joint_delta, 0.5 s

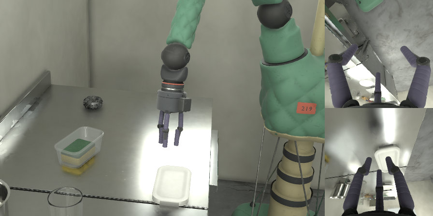R joints 36 23 25 84 -17 22 -45, 520 -495 910, 29 -2 -96, -32 94 -11, 39. L joints -31 29 10 88 -19 64 41, 493 -48 1142, 0 0 -100, 0 100 0, 102. Torso joints 285. Camera 1678 -404 1557, -90 -9 -42, -12 99 4

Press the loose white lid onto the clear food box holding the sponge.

R483508503506474507442500
